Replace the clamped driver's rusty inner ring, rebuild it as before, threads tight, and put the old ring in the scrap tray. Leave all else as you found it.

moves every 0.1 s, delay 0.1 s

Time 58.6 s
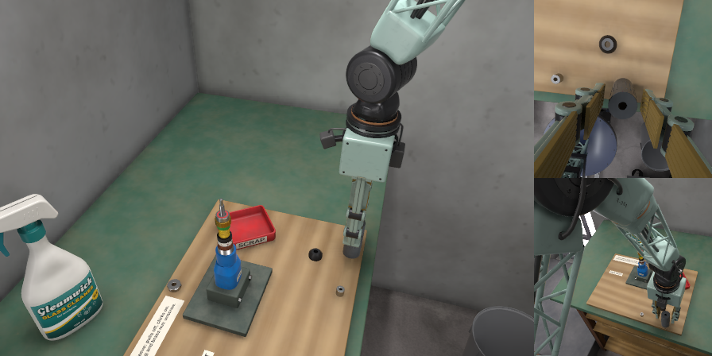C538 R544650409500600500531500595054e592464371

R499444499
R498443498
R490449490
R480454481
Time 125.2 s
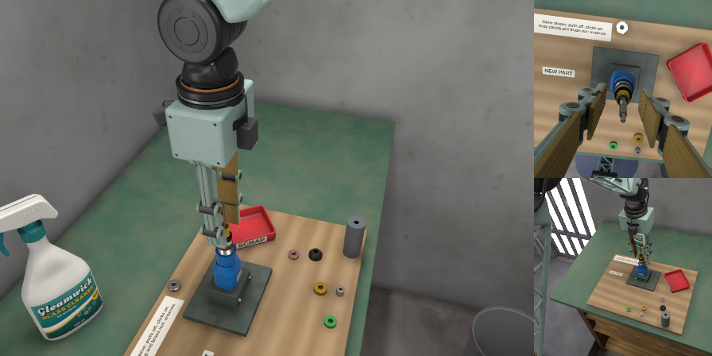C538 R480627382500600500532500595048e569471350

hold
hold
hold
hold
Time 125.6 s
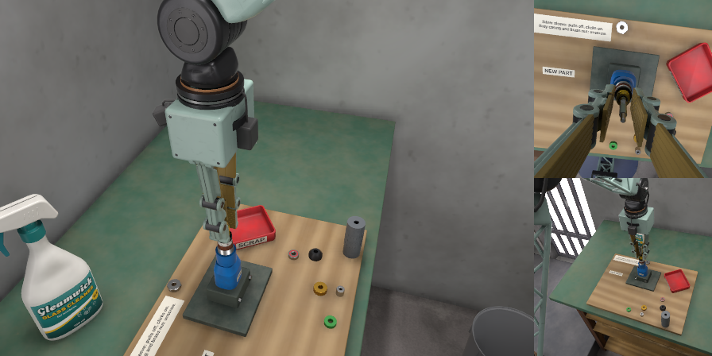C538 R480626382500600500532500595019e569471350

hold
hold
hold
R500493500
R500482500
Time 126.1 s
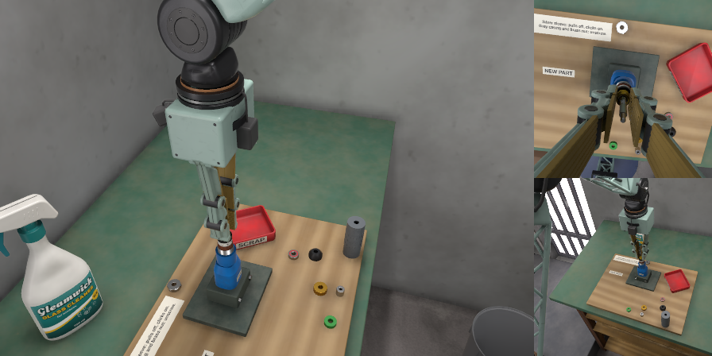C538 R480625382500600500532500595018e569471349

R500467500
R500454500
R500449500
R500453500
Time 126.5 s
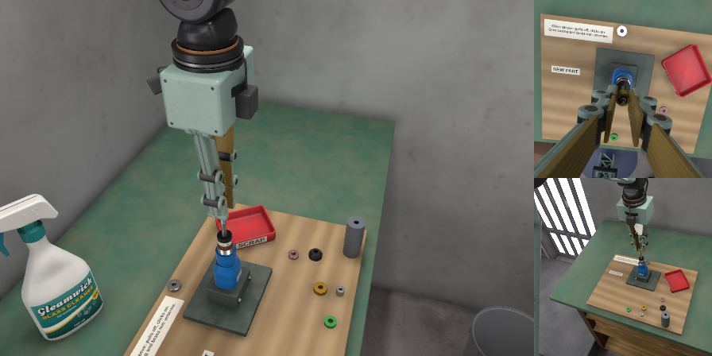C538 R480606382499600500532500595018e577465347

R502469499
R507487497
R515508495
R522527492
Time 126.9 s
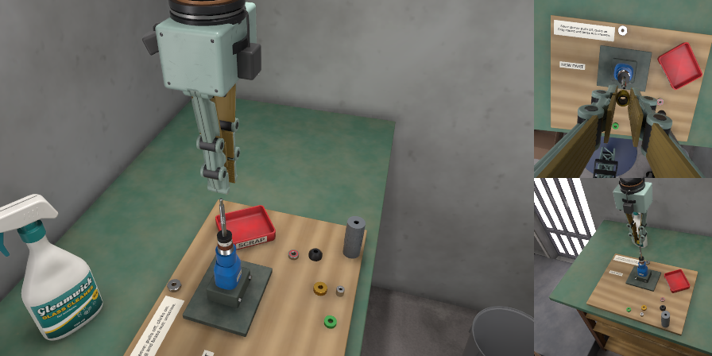C538 R484603380500600500532500595018e582462345

R528539490
R531545489
R531547489
R530549490
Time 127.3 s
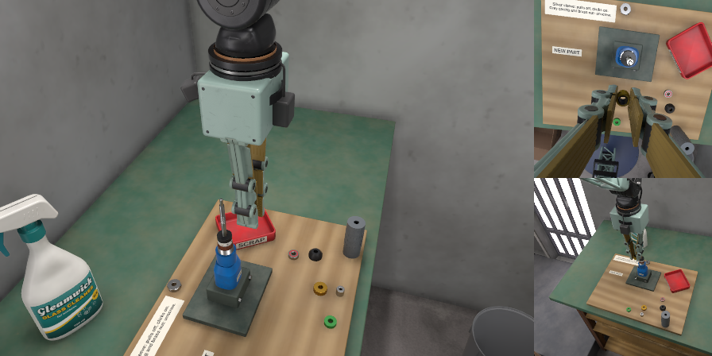C538 R495620376499600500532500595018e583462344

R529549490
R528550490
R527550490
R526551490
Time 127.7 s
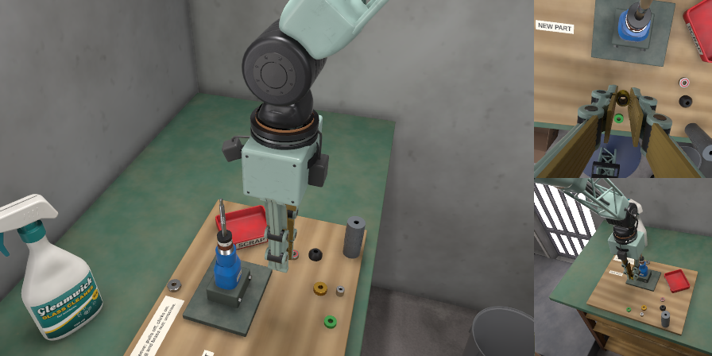C538 R509644371500600500532500595018e577465346

R525551491
R523551492
R517545494
R511534496
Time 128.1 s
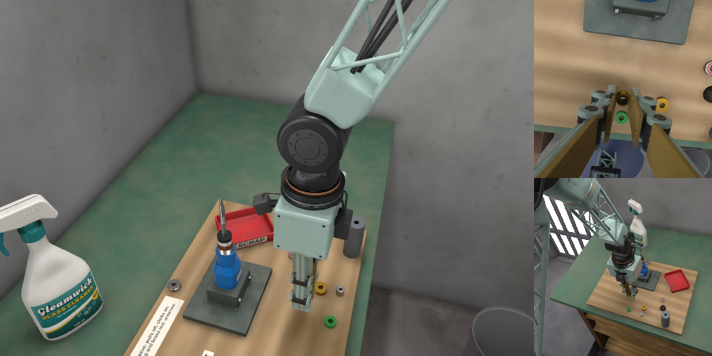C538 R516662368500600500532500595018e567473350

R505521498
R501512500
R500505500
hold
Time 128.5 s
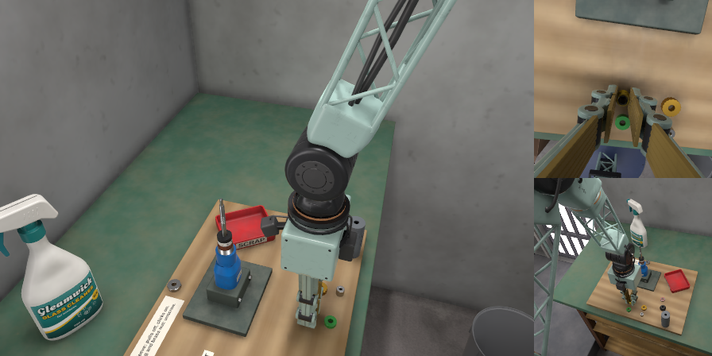C538 R518669368500600500532500595018e563476352

hold
R500500500500500500519
hold
hold
hold
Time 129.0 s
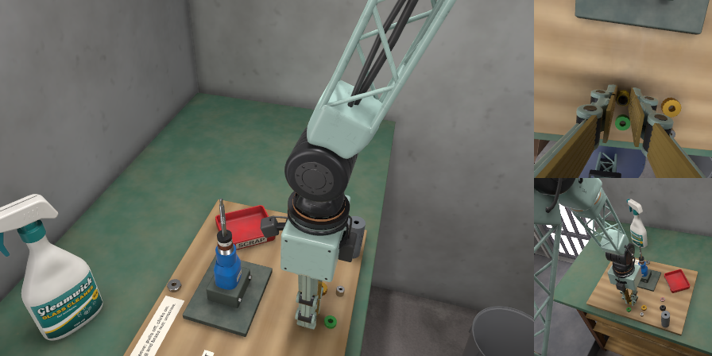C538 R518669368500600500532500595032e563476352

hold
hold
R500499500
R498490501
R494479502
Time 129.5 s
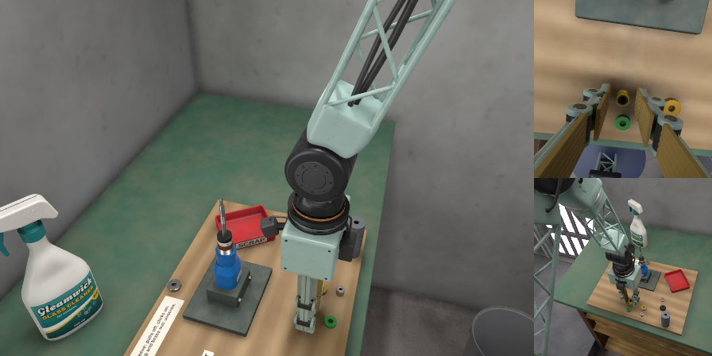C538 R517667368500600500532500595037e564475351

R484467506
R474460510500500500511
R468456512
R465456513
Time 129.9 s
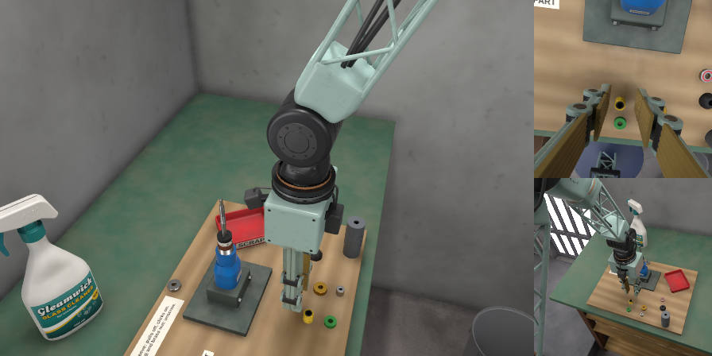C538 R506649372500600500532500595046e571470349

R461457514
R460460515
R458463515
R458469515
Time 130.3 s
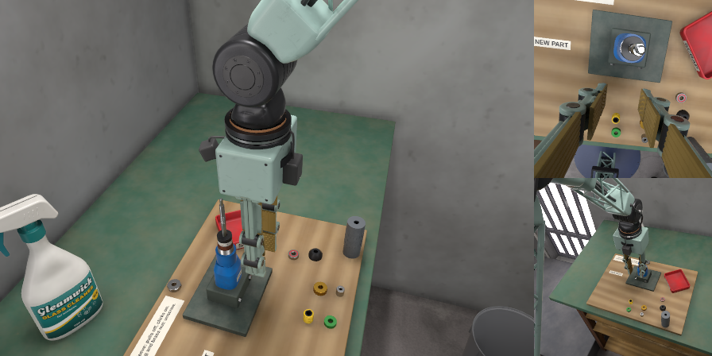C538 R492634378501600500532500595048e572469348

R463481512
R472493509
R485500505
hold
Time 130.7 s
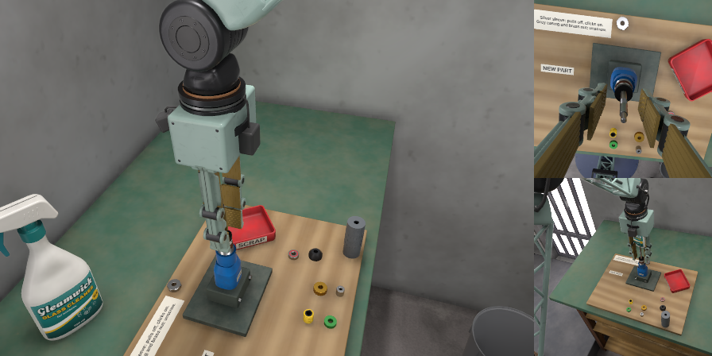C538 R480629382501600499532500595048e567472350

hold
hold
R500500500500501501472
hold
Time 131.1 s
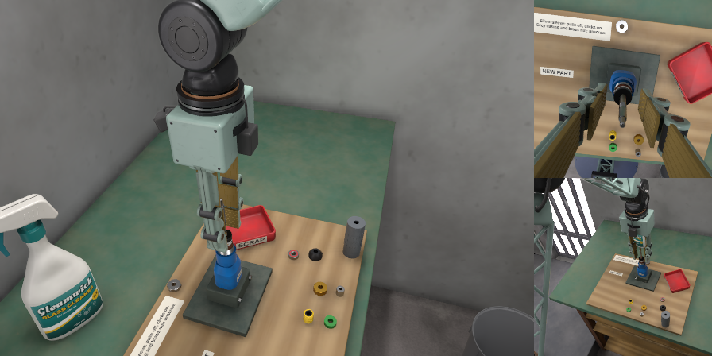C538 R480629382500600500533500595044e568472350

R500500500500500500500
hold
hold
hold
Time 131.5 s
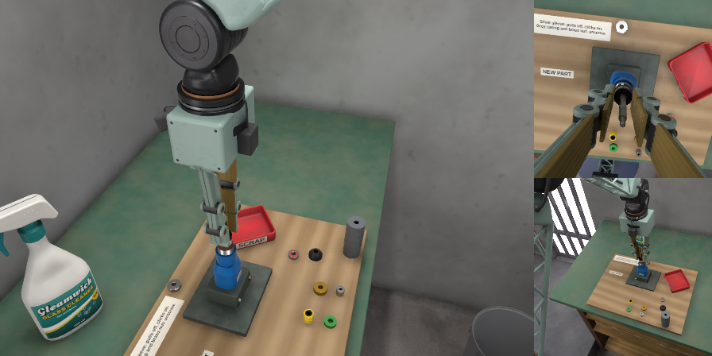C538 R480629382500600500532500595025e568472350

R500499500500500500494
R500490500
R500478500
R500463500
R500454500
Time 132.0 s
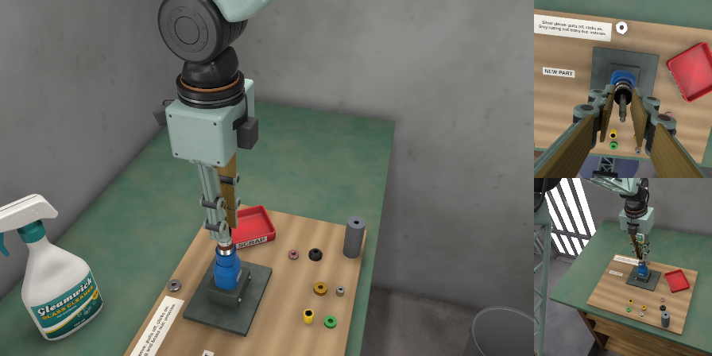C538 R480620382500600500532500595025e572469348

R500450500
R500453500
R502465500
R505480501
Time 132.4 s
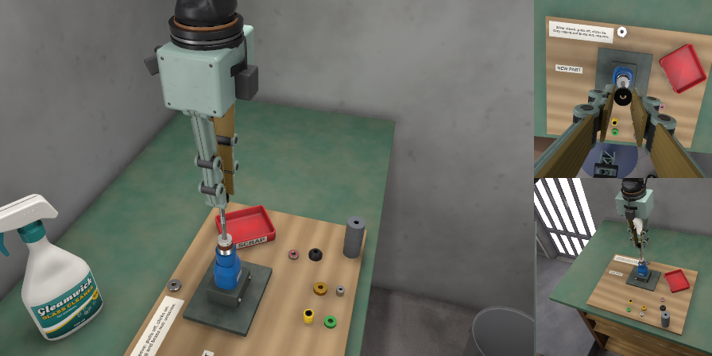C538 R480603382499600500532500595025e580463346

R513499503
R522515505
R529529507
R532538507
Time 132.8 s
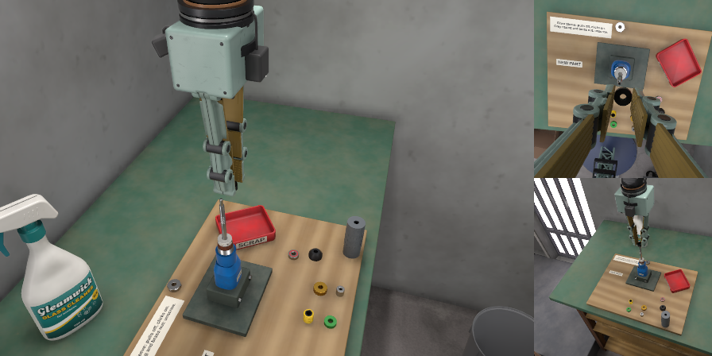C538 R487604383500600500532500595025e583462347

R532543507
R530544506
R527545506
R526547506
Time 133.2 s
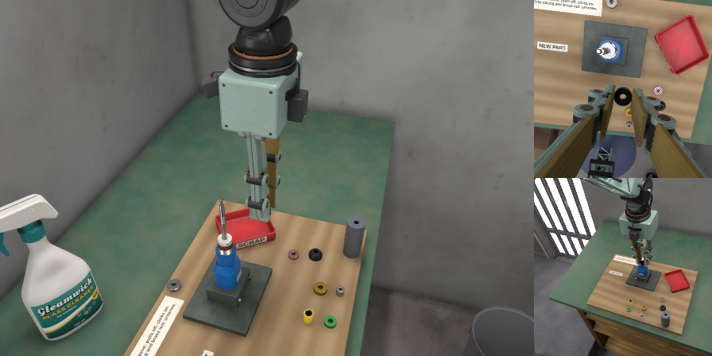C538 R500622386499600499532501595025e583463351

R523548505
R521549504
R518550504
R515550504
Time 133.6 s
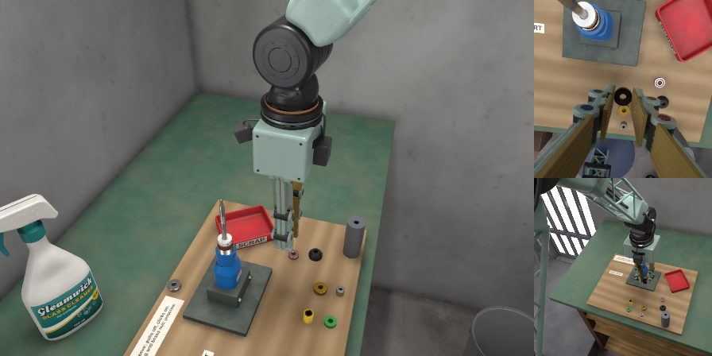C538 R510646388500600499532501595025e576469357

R511550503
R508547501
R505536500
R502524500
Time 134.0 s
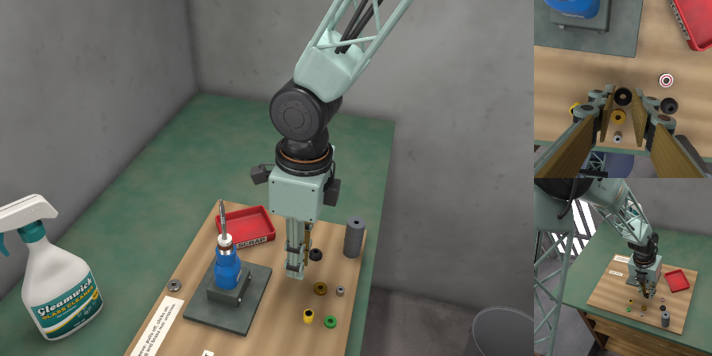C538 R514665389500600499532501595025e566478363

R501512500
R500507500
hold
R499501500500500500519
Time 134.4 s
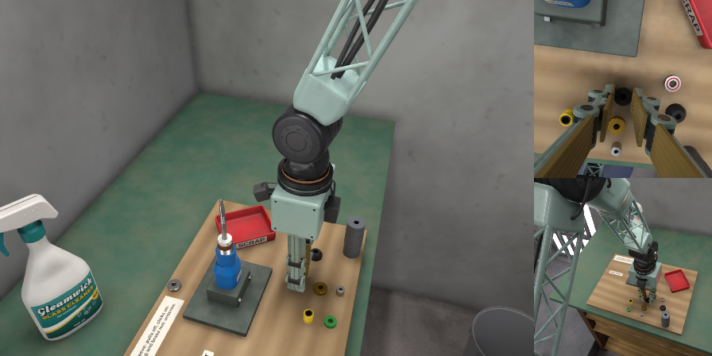C538 R514669389500600500532500595025e564480364

hold
hold
hold
hold
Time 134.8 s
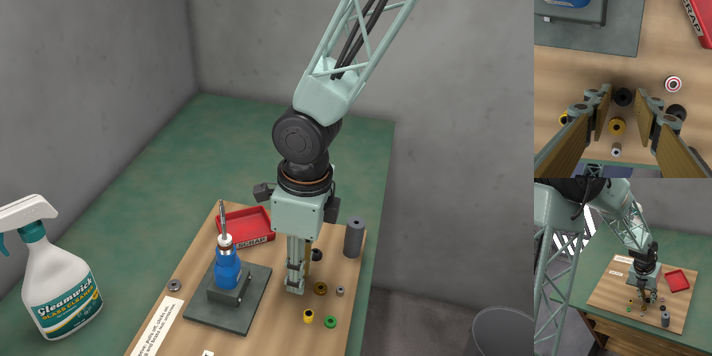C538 R514669389500600500532500595044e563480364

hold
hold
hold
R500491500
R500480500
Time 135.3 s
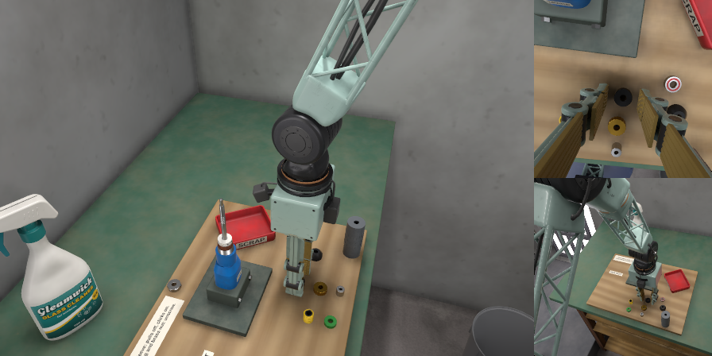C538 R514668389500600500532500595044e564479364

R498466497
R494459495500500500504
R488455491
R483456488
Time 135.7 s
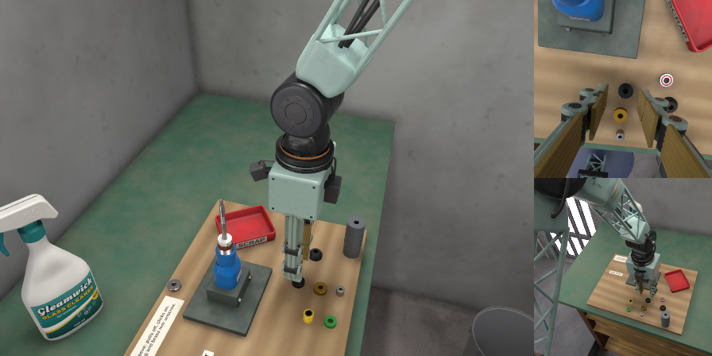C538 R512652387499600500532500595048e573471358

R477458486
R472462486
R464468487
R459475490500500500500
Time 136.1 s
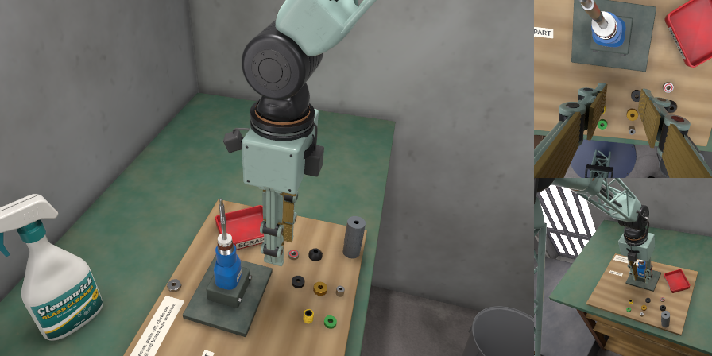C538 R500635381500600500532500595048e577466350

R456484495
R457492500
R465499504
R476502505
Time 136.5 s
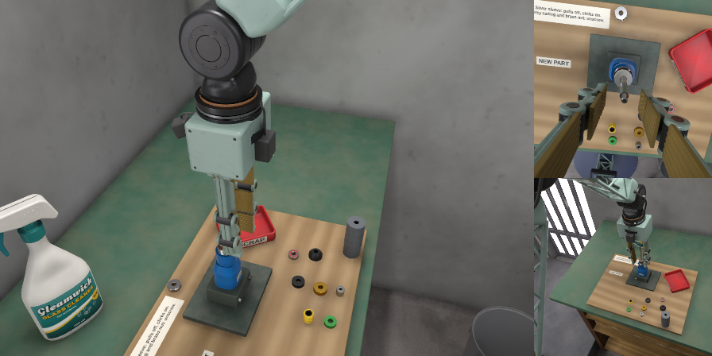C538 R483631381501600501532499595048e569471349

R488502504
hold
hold
R500500500
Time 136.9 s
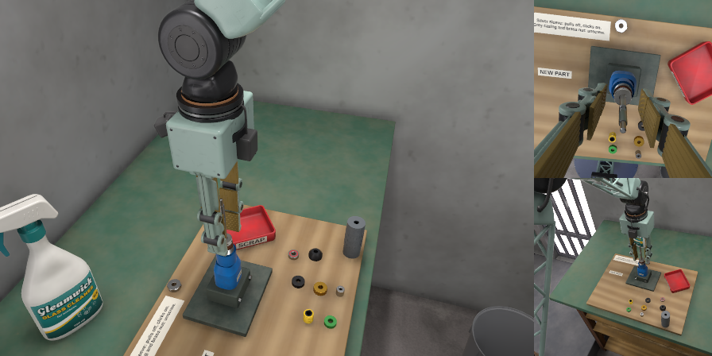C538 R480631382500600500532500595048e567473350

R499500500500500500470
R500500500500500500500
hold
hold
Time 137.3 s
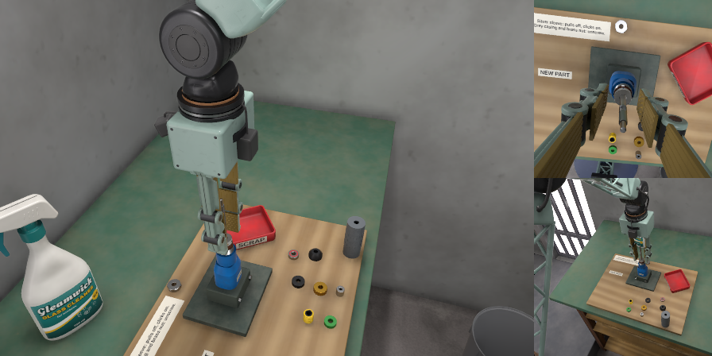C538 R480631382500600500532500595031e567473350

hold
hold
R500499500
R500490500
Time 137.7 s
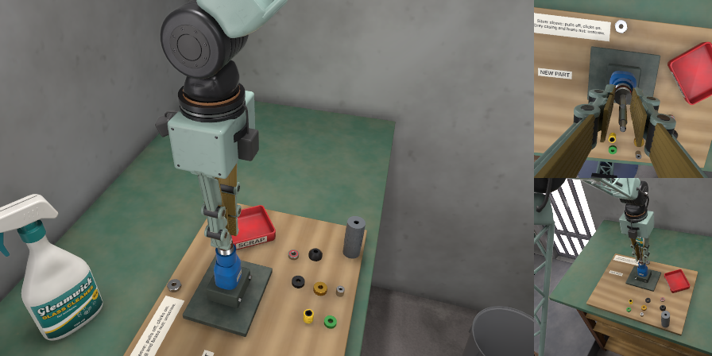C538 R480631382500600500532500595024e567473350

R500478500
R500463500
R499453500
R500448500
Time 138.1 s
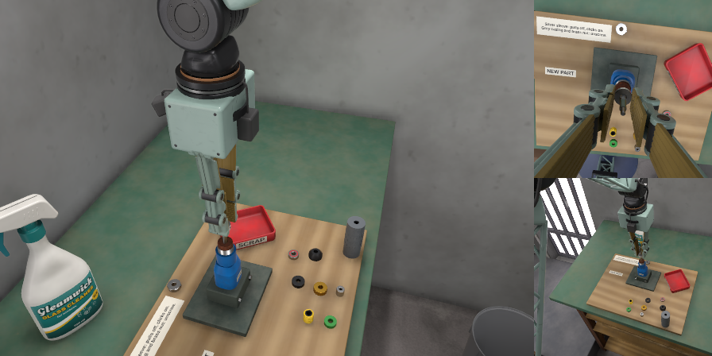C538 R480617382499600501532500595024e574468348

R500451500
R501461500
R503474499
R509493497
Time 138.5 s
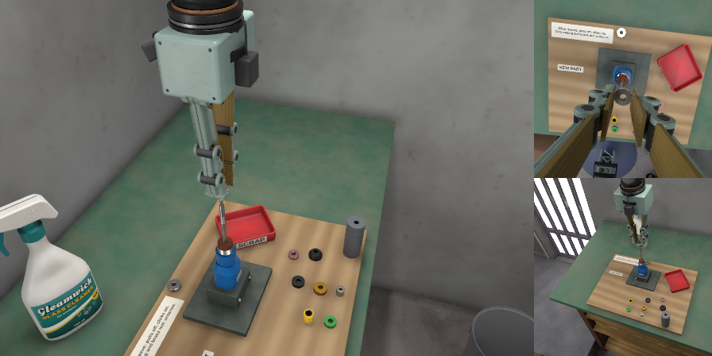C538 R481600382499600501532500595024e581463345

R516510495
R523526493
R527537491
R528544491
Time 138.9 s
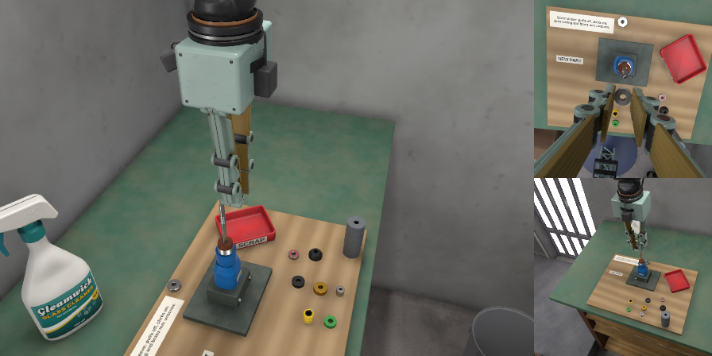C538 R489609379499600500532500595024e583461344

R527546491
R524548492
R523548493
R520549494
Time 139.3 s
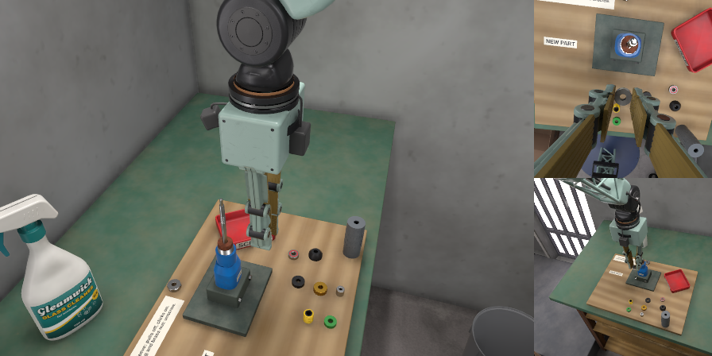C538 R500630375500600500532500595024e580463346

R518549494
R515552495
R514552496
R510550497
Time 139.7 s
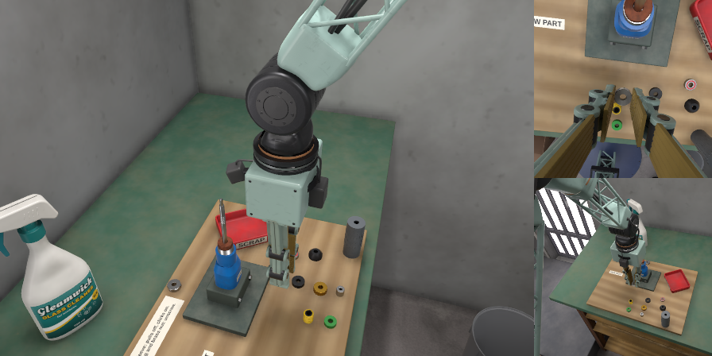C538 R507654373500600500532500595024e570470349

R507546497
R504536498
R501525500
R500513500
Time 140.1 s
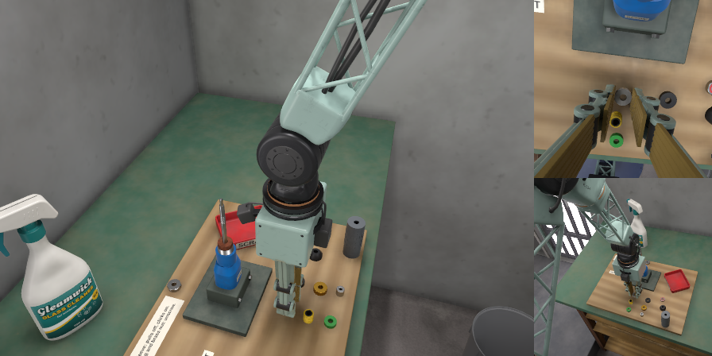C538 R509667372500600500532500595024e560479353

R500507500
hold
R500502500500500500519
hold
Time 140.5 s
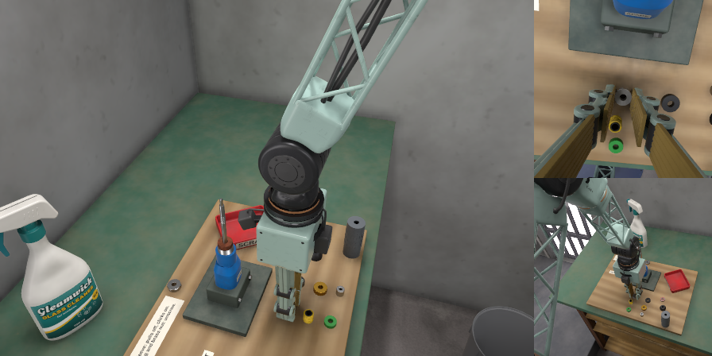C538 R509669372500600500532500595024e559479353

hold
hold
hold
hold
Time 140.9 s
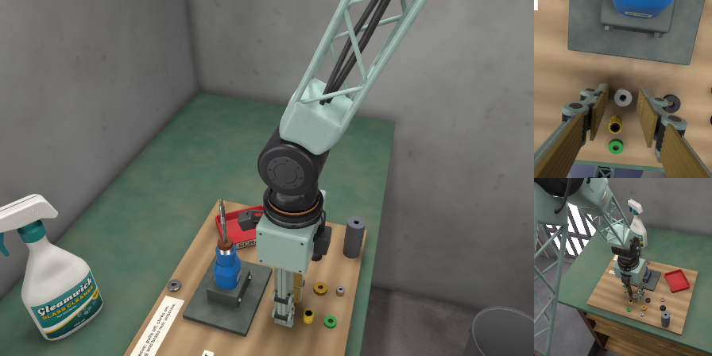C538 R508669372500600500532500595043e559480353

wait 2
R500490500
R498479501
R493465502
R487458504500500500505
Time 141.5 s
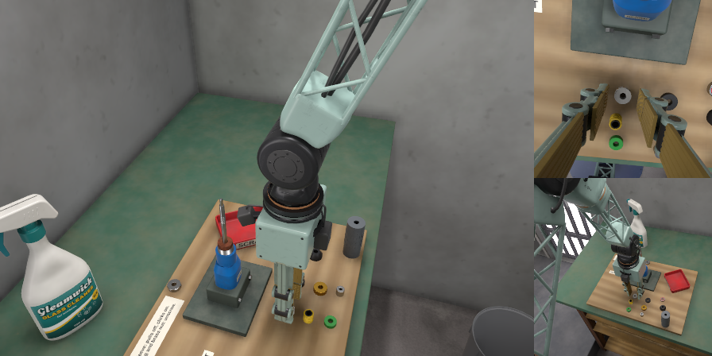C538 R508663372500600500532500595043e564475351

R482453506
R478454507
R472458509
R467462511
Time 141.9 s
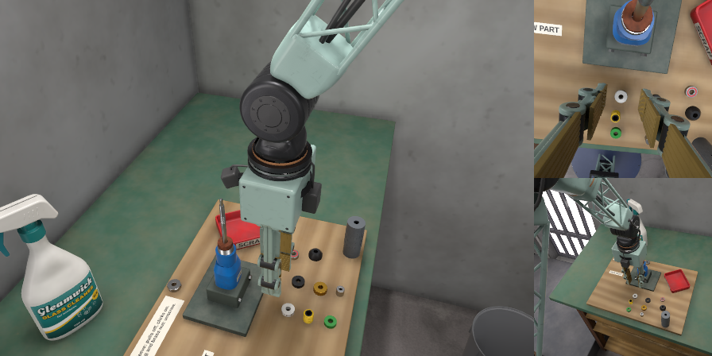C538 R499642376500600501532500595048e572469348

R462471513
R460481513
R466493511
R475500508
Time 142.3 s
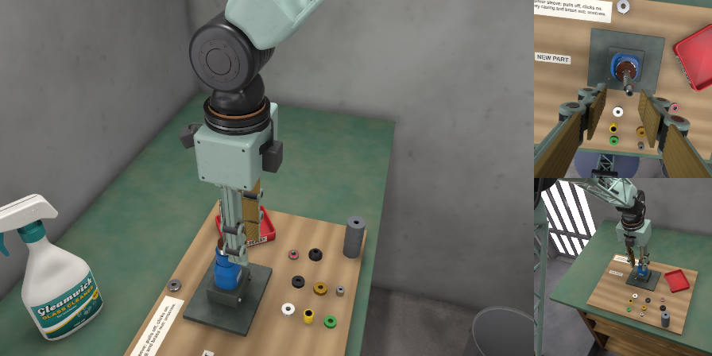C538 R485633380501600500532500595048e568472350

R487502504
hold
hold
hold
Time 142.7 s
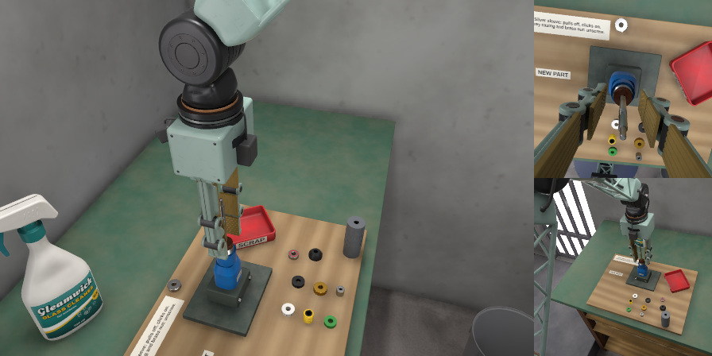C538 R480633382501600500532500595048e566474351

R500500500500500501471
hold
hold
hold
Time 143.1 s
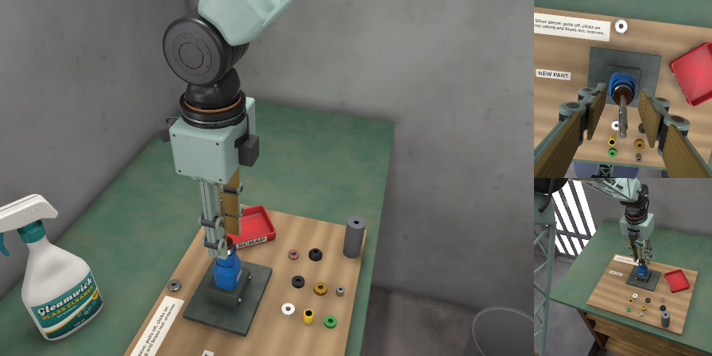C538 R480633382499600500532500595033e566473350

hold
hold
R500499500
R500490500500504500500
